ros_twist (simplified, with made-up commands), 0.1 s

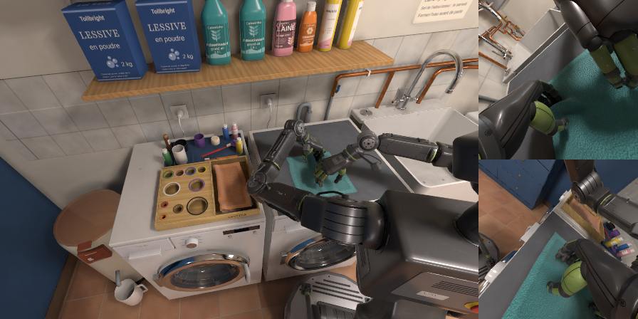R 366 186 42, 0 1 -100, -40 92 1, 54, tips 15 12 124, 21 81 125, 4 81 125, -13 82 122, -28 83 109. L 507 253 21, 0 -1 -100, -39 92 -1, 41, tips 16 -21 124, 21 -76 125, 4 -78 125, -13 -73 122, -27 -75 109. Base. Camera -276 375 788, 67 20 -72, 24 -97 -5

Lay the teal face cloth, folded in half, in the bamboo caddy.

right_twist: {linear: {x: 0.000, y: 0.000, z: 0.000}, angular: {x: 0.00, y: 0.00, z: 0.00}}
right_gripper: {position: 0.054}
right_thumb: {thumb_x: 0.000, thumb_y: 0.000, thumb_z: 0.000}
right_index: {index_x: 0.000, index_y: 0.000, index_z: 0.000}
right_middle: {middle_x: 0.000, middle_y: 0.000, middle_z: 0.000}
right_ring: {ring_x: 0.000, ring_y: 0.000, ring_z: 0.000}
right_little: {little_x: 0.000, little_y: 0.000, little_z: 0.000}
left_twist: {linear: {x: 0.000, y: 0.000, z: 0.000}, angular: {x: 0.00, y: 0.00, z: 0.00}}
left_gripper: {position: 0.033}
left_thumb: {thumb_x: 0.000, thumb_y: -0.046, thumb_z: -0.011}
left_index: {index_x: 0.001, index_y: 0.025, index_z: -0.006}
left_middle: {middle_x: 0.000, middle_y: 0.013, middle_z: -0.011}
left_ring: {ring_x: 0.000, ring_y: 0.003, ring_z: 0.010}
left_little: {little_x: 0.000, little_y: 0.000, little_z: 0.000}
cmd_vel: {linear: {x: 0.000, y: 0.000}, angular: {z: 0.00}}
